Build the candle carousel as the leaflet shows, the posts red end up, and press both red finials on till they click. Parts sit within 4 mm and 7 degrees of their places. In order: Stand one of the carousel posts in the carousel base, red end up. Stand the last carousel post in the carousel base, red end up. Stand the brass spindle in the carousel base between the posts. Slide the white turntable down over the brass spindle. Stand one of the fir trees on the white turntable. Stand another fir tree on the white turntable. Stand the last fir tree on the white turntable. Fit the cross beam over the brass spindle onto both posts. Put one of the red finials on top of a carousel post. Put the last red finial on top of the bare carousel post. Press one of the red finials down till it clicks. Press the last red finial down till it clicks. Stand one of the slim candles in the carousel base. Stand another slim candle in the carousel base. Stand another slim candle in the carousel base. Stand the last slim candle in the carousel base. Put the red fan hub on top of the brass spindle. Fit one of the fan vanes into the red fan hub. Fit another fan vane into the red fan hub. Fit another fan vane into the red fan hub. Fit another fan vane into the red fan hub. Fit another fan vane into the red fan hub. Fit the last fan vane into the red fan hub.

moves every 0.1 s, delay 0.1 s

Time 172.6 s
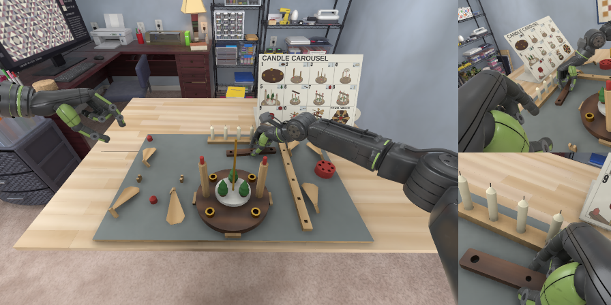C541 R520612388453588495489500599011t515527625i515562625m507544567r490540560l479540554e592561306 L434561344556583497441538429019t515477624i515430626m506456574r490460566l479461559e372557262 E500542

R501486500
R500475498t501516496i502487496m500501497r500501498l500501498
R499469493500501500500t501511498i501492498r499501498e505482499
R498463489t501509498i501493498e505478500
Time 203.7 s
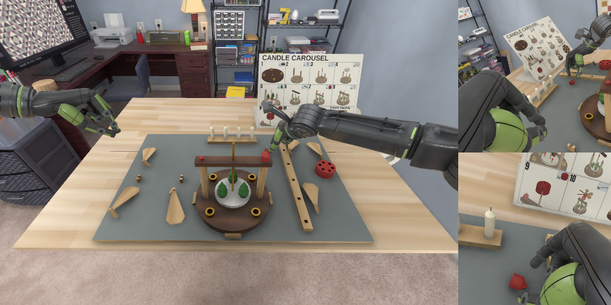C541 R536605385468594510532500595018t515524625i515570625m506544575r490540566l479539560e598548303 L434561343556583497441538429000t515460624i518448626m507456568r490459560l478460555e371555261 E500542

R495515501
R498508500
hold
hold
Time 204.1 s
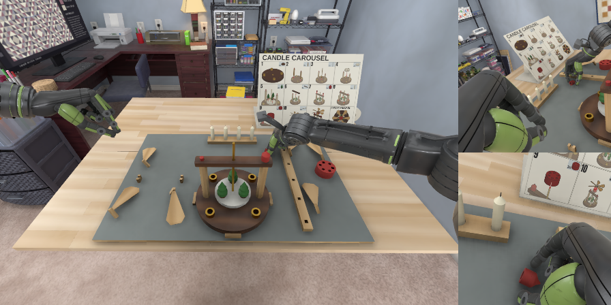C541 R534612386469595510532500595018t515524625i515570625m506544575r490540566l479539560e596551304 L434561343556583497441538429000t515460624i518448626m507456568r490459560l478460555e371555260 E500542

Rt500503500i500499500
Rt500506500i500495500
Rt500506500
Rt500506500i500495500
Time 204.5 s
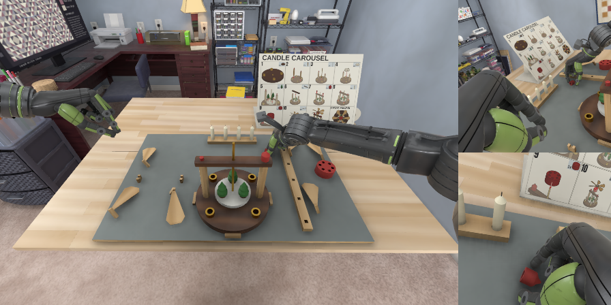C541 R534612386469595510532500595015t515526625i515569625m506544575r490540566l479539560e596551304 L434561343556583497441538429000t515460624i518448626m507456568r490459560l478460555e371555261 E500542

Rt500505500i500495500
Rt500505500i500495500
Rt500503500i500497500
Rt501505498i501496498m500500499r500500499l500500499
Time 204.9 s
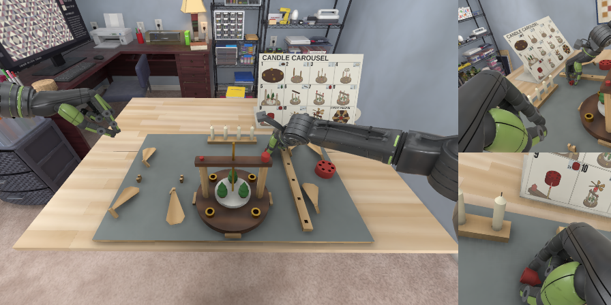C541 R534612386469595510532500595007t515531625i515564626m506544575r490540566l479539560e596551304 L434561343556583497441538429000t515460624i518448626m507456568r490459560l478460555e371555261 E500542

Rt501509497i501492497m500500497r500500497l500500497
Rt501512496i502489496l501500497
Rm500500497r500500497
Rm500500497r500500497l501501497
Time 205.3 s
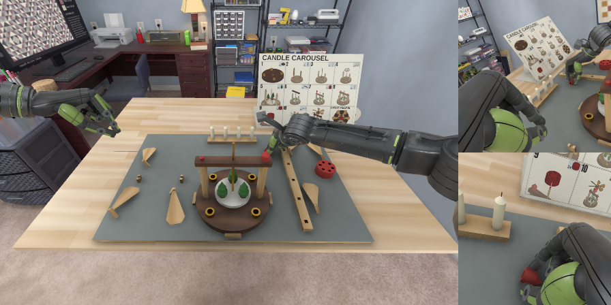C541 R534612386469595510532500595006t515533624i515563625m506544572r490540564l479539558e596551304 L434561343556583497441538429000t515460624i518448626m507456568r490459560l478460555e371555261 E500542

Rm500500497
Rm500500497r500500497
Rm500500497r500500497l500500498
hold
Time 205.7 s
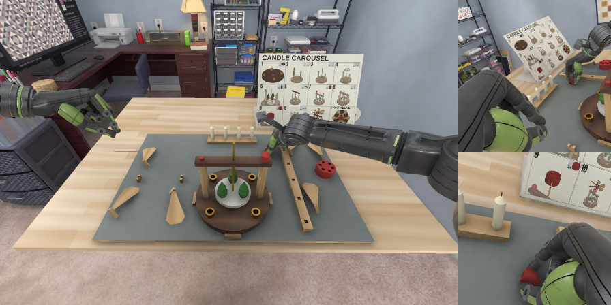C541 R534612386469595510532500595005t515533624i516563625m506544569r491540560l479540555e596551304 L434561343556583497441538429000t515460624i518448626m507456568r490459560l478460555e371555261 E500542

R501492499m500500497r500501497l500500498 Lt500497498
R501482499
R498476498501498498500m500500497l500501498e498485501
R492474498503495495500
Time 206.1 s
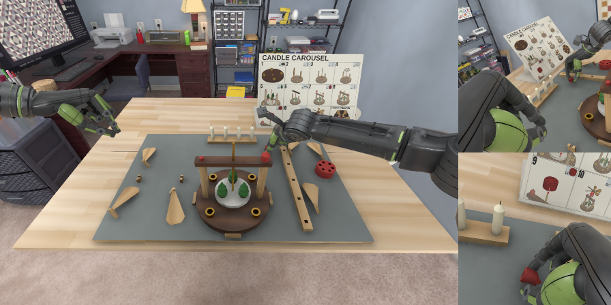C541 R534607386469595510531500595006t515533624i516563625m506544565r491541557l479540552e596550304 L434561343556583497441538429000t515460623i518448626m507456568r490459560l478460555e371555261 E500542

R486475497505493492500m500501498r499501499
R482475496506491489500
R481476495507489488500
R480476495507488488500r500502499l500501500
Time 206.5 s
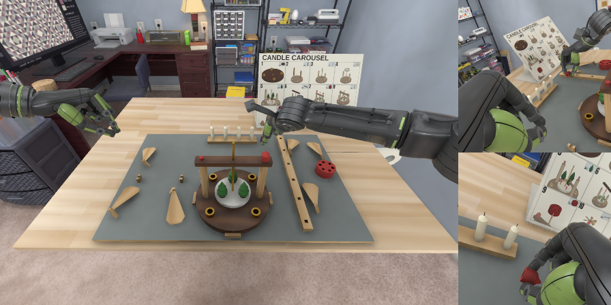C541 R528596385481597515519488598006t515533624i516563625m506545563r490541556l479541551e593543305 L434561343556583497441538429000t515460623i518449626m507456568r490459560l478460555e371555261 E500542

R481476495507489488500
R480476495507489488500e485481504 Lt500496499
R481476495507489488500
R480476494507489488500
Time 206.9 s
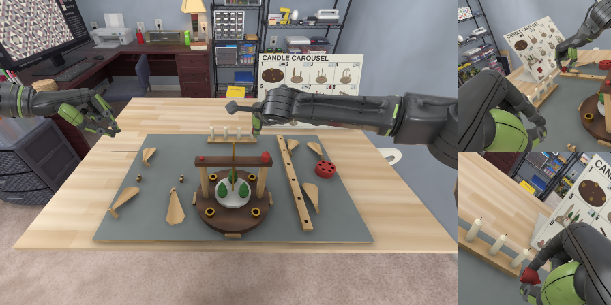C541 R519586383496597524499476597006t515533624i516563625m506545563r490543556l478542551e588536307 L435561343556583497441538429000t515460623i518449626m507456568r490459560l478460555e371555261 E500542

R480478493508489488500
R481479492508489488500
R481481490507490488500
R480483488507490488500
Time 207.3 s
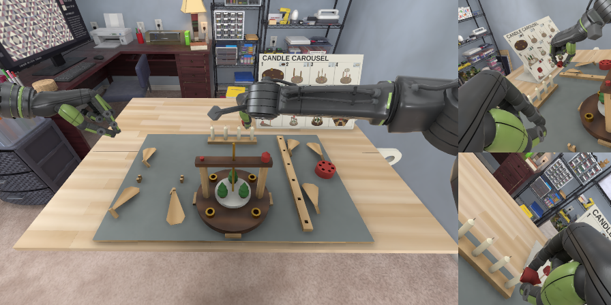C541 R511577381509593536477467592006t515533624i516563625m506545563r490543556l478542551e582529308 L435561343556583497441538429000t515460623i518449626m507456568r490459560l478460555e371555261 E500542

R480485485507489488500
R480487483507489487500e484484499
R479489481507490487500
R479490479507490488500
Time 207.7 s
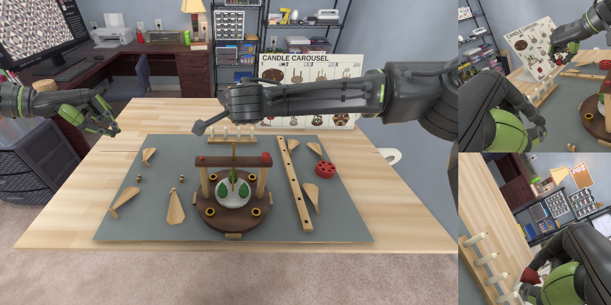C541 R502571375521585548456464583006t515533624i516563625m506545563r490543556l478542551e576523307 L435561343556583497441538429000t515460623i518449626m507456568r490459560l478460555e371555261 E500542

R480491478507490488500
R480492477507490487500
R480492477508490487500
R480492477507490487500e479486497
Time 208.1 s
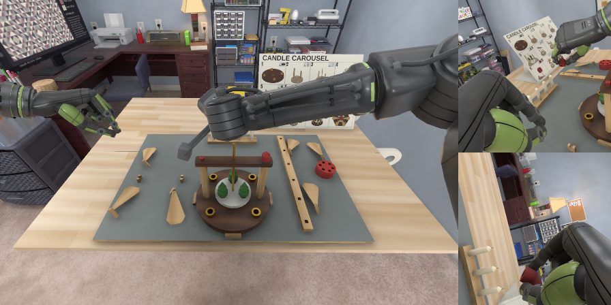C541 R493567366528574561438466570006t515533624i516563625m506545563r490543556l478542551e569517307 L435561343556583497441538429000t515460623i518449626m507456568r490459560l478460555e371555261 E500542

R480492478507490487500e478485495
R480492478507491487500e478486495
R481493477507491487500e479488495
R483493477508490488500e480488494
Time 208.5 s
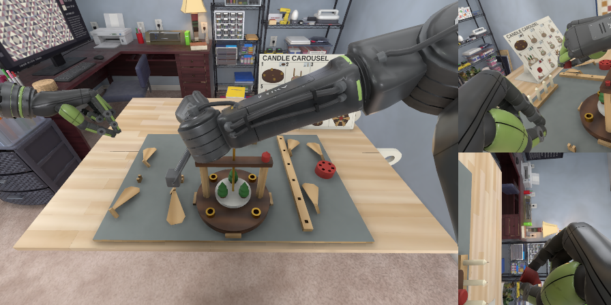C541 R484564357532561573422473557006t515533624i516563625m506545563r490543556l478542551e560511305 L435561343556583497441538429000t515460623i518449626m507456568r490459560l478460555e371555261 E500542

R488496476508490488500e482488492
R493497475507491487500e487489492
R499500474507491487500e491490493
R505503472508490487500e494490493
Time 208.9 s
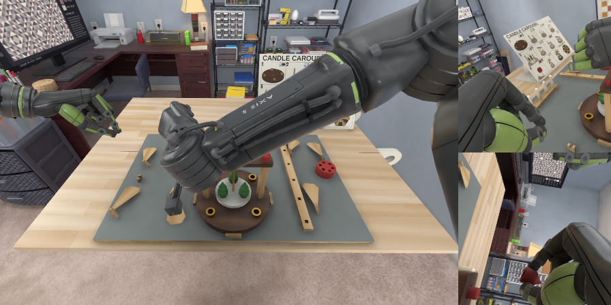C541 R479562347531545584411484542006t515533624i516563625m506545563r490543556l478542551e554506302 L435561343556583497441538429000t515460623i518449626m507456568r490459560l478460555e372555261 E500542

R509505473507491487500e495490493
R511505475506492488500e495492493
R509508481505494492500e497500500
R506512488503497495500e498513509
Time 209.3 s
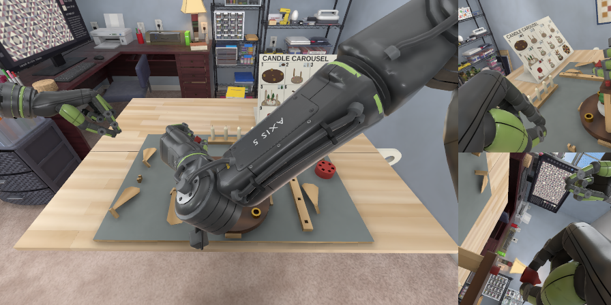C541 R482564336526530592404498528006t515533624i516563625m506545563r490543556l478542551e552501299 L435561343556583497441538429000t515460623i518449626m507456568r490459560l478460555e372555261 E500542

R503510495e499515510
hold
R501500499500500500500
hold
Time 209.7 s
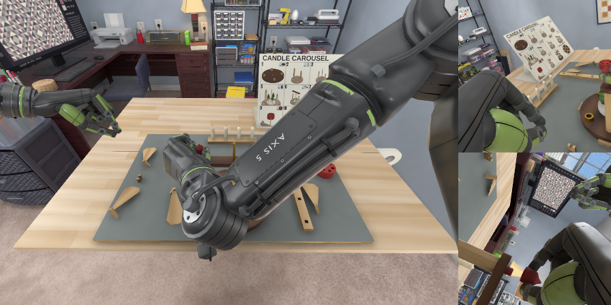C541 R483568335526528593404500527006t515533624i516563625m506545563r490543556l478542551e552505301 L435561343556583497441538429000t515460623i518449626m507456568r490459560l478460555e372555261 E500542

hold
hold
R504504499502500498500e498505504
R505508499503500496500e497509506
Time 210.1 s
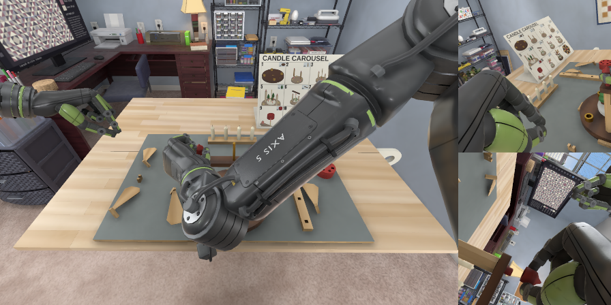C541 R483568335526527593404500527006t515533624i516563625m506545563r490543556l478542551e552505302 L435561343556583497441538429000t515460623i518449626m507456568r490459560l478460555e372555261 E500542

R504505498e498507504
R502501498
hold
hold
R500499500500500499500e500504503
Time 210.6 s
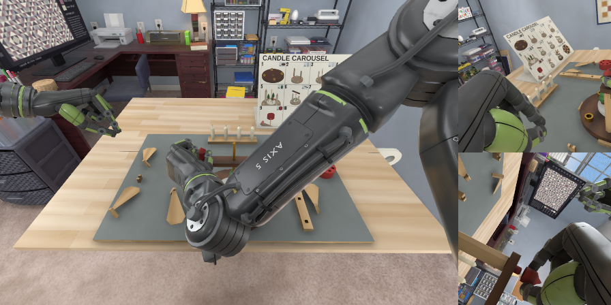C541 R484570334526525593404503527006t515533624i516563625m506545563r490543556l478542551e551508303 L435561343556583497441538429000t515460623i518449626m507456568r490459560l478460555e372555261 E500542

R500500500e501507505
R501501500e502509505
R501502499501500500500e502510506
R501502499
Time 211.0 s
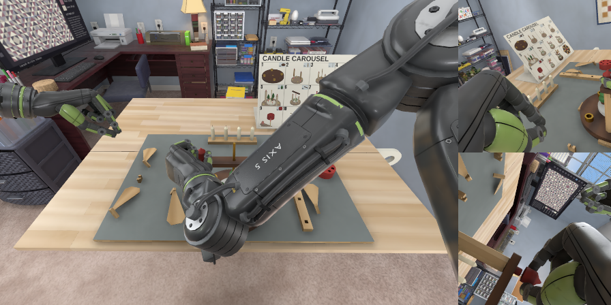C541 R484571335527525593404504527006t515533624i516563625m506545563r490543556l478542551e552510305 L435561343556583497441538429000t515460623i518449626m507456568r490459560l478460555e372555261 E500542

R502502499
R501504499
R501505499
R501503499
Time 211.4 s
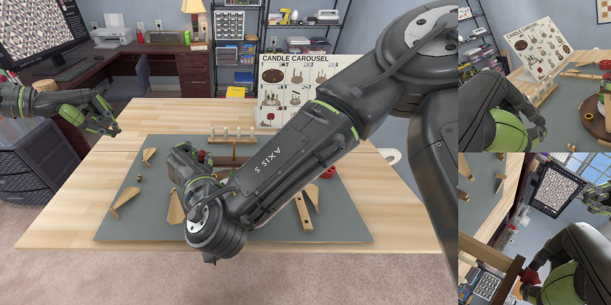C541 R484572335527524593404504527006t515533624i516563625m506545563r490543556l478542551e552513306 L435561343556583497441538429000t515460623i518449626m507456568r490459560l478460555e372555261 E500542

Rt502511496
hold
hold
hold
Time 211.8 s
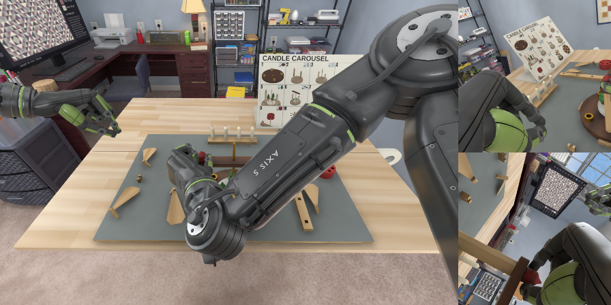C541 R484573335527524593404504527006t515533624i516563625m506545563r490543556l478542551e551514306 L435561343556583497441538429000t515460623i518449626m507456568r490459560l478460555e372555261 E500542

hold
hold
R501500498
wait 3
Rt501505499i500495499
Rt501500500i500499500
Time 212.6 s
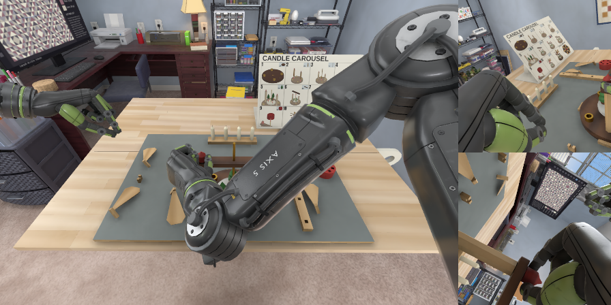C541 R484573335527524593404504527006t515533624i516563625m506545563r490543556l478542551e551514306 L435561343556583497441538429000t515460623i518449626m507456568r490459560l478460555e372555261 E500542

Rt500498500i500502500
Rt500496500i500504500
Rt500493500i500506500m500500502r500499502l500499501
Rt500493500m500500504r500497503l501498505
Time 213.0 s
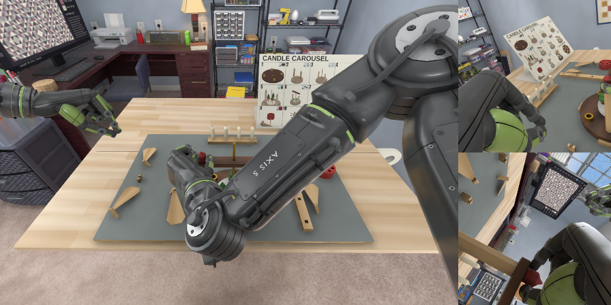C541 R484574334527524593404504527011t515530624i515566625m506545563r490543556l478542551e551514306 L435561343556583497441538429000t515460623i518449626m507456568r490459560l478460555e372555261 E500542

Rm500500506r500499505l500499503
Rm500500506r500499503l501499505
Rm500500506r500501505l500499504
Rm500500502r500499505
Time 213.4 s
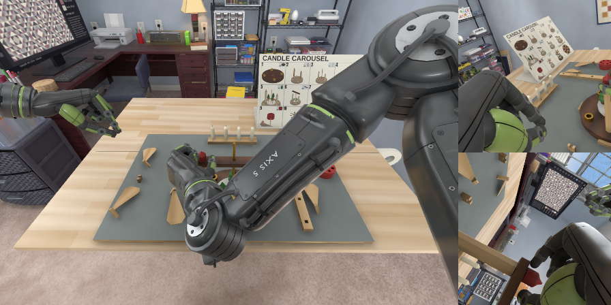C541 R484573334527524593404504527018t515524624i515570625m506545570r490541561l478540556e551514306 L435561343556583497441538429000t515460623i518449626m507456568r490459560l478460555e372555261 E500542

Rm500500502l500499502
Rm500500502r500500502
Rr500500501l501500501
Lt503495499i500497501m500500501
Rm500499501 Lt523486495i498472503m499501517r500502504l501501501
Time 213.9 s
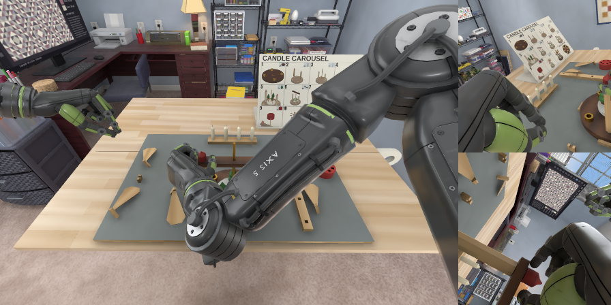C541 R484573334527524593404504527019t515524624i515570625m507544573r490541565l479539559e551514306 L435561343556583497441538429000t515460623i518448626m507456568r490459560l478460555e372555261 E500542

Lt541474484i500439495m497480547r499497533l501502515
Lt543462471i507419475m497429553r495460558l494484542
Lt525457461i509436468m499397521r490405539l485442544
Lt501460462i509465474m500414491r493399504l479420517
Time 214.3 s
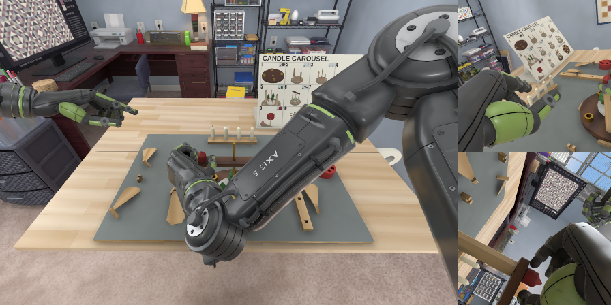C541 R484573335527524593404504527018t515524624i515570625m507544574r490540566l479539559e551514306 L435561343556583497441538429017t560429604i520377616m503417626r488444609l478457585e372555261 E500542

Lt496476476i504489489l483436491
Lt493489491i502497496l495472486
Lt496497500i501499498m500493493r501494494l501489491
R502492499 Lt498499501i500499499l502494494
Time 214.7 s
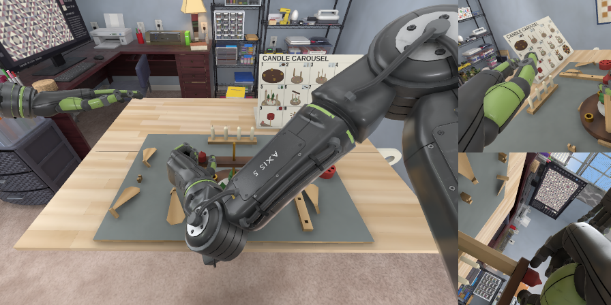C541 R484573335527524593404504527018t515524624i515570625m507544574r490540566l479539559e551514306 L435561343556583497441538429029t558398574i527357597m504352607r482357599l458382590e372555261 E500542

R502480499 Lt497499501r500499499
R504470500497500503500 Lt499499501i500501501
R508465500493501507500e530483489 Lt499499500
R512464501490501510500e537485488
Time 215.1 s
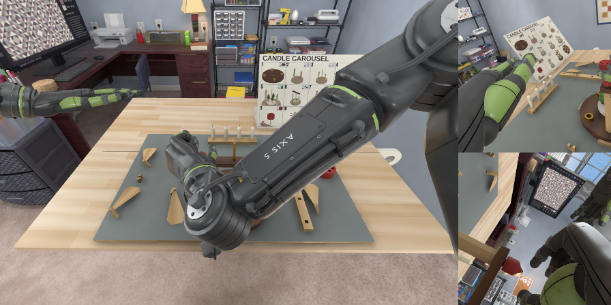C541 R485564335526528592404502527018t515524624i515570625m507543574r490540566l479539559e556510304 L435561343556583497441538429030t556397575i527357597m504347602r482355597l460377585e372555261 E500542

R514465502488501512500e541489487
R518469502487502512500
R522475502487502512500 L501499499
R526482503487502513500 L509498498501498501500
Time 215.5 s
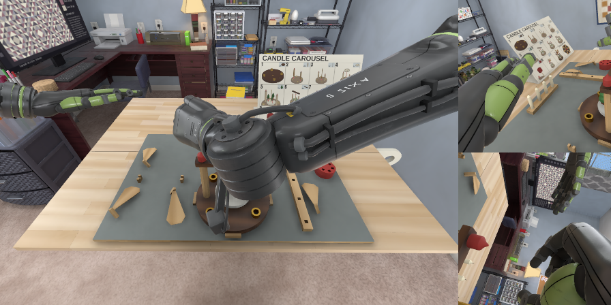C541 R491551335522548585405490530018t515524624i515570625m507543574r490540566l479539559e574505299 L435561343556583497441538429029t555396575i527357597m504347602r482355597l460377585e371555261 E500542

R531488504487502513500 L523497498502495502500
R536493503488502512500 L537496498503493504500
R538496503488502512500 L547495497503491505500
R538498504487501512500e544519477 L551496497504489505500
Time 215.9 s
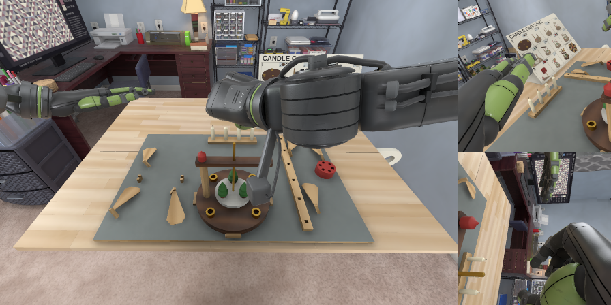C541 R505548337513567573409479535018t515524624i515570625m507543574r490540566l479539559e595510293 L446561343552585504445537425029t555396575i527357597m504347602r482355597l460377585e372554262 E500542

R537498504487501513500 L552497497505489505500
R537497504487502513500 L552499497504489505500
R537498504487502512500 L552501497504489505500
R538498504487501512500 L552502498505489504500
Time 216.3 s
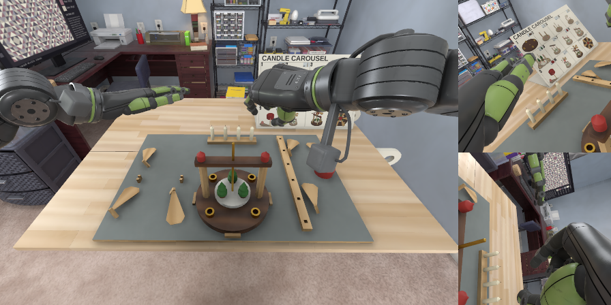C541 R520547338500582557415470543018t515524624i515570625m507543574r490540566l479539559e613519282 L468561343543589517455537419029t555396575i527357597m504347602r482355597l460377585e375552272 E500542

R538498504487501512500 L551503498505489504500
R537499504487501512500 L551504498504489505500
R536501504487501512500 L551504498504488505500
R536503504487501512500 L552504497505488504500
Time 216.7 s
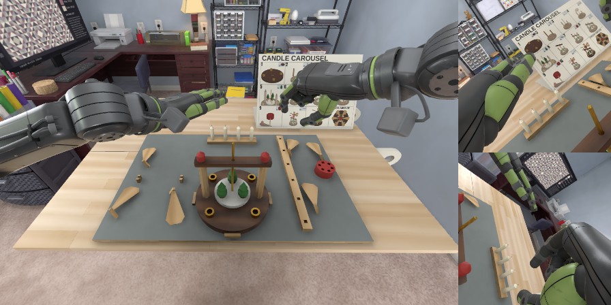C541 R535547340484590540422464550018t515524624i515570625m507543574r490540566l479539559e624530271 L490563343532590529466540415029t555396575i527357597m504347602r482355597l460377585e390551292 E500542

R536506503487501512500e511515481 L551504497505489504500e562488539
R535508503487501512500 L549508497504489505500e565486531
R533509502487501512500 L546516497504489506500
R532512503487501512500 L539524497504489505500
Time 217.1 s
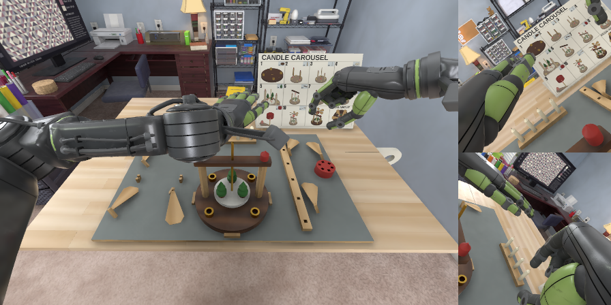C541 R550550341467592522429461559018t515524624i515570625m507543574r490540566l479539559e629536262 L512566343520590539478543413029t555396575i527357597m504347602r482355597l460377585e417546309 E500542

R532514504487501512500 L528531498504490504500
R530515503487501511500 L517531498503492504500
R526513502488501510500e502504496 L510524498502494503500
R521509501491500508500 L505514498502496501500
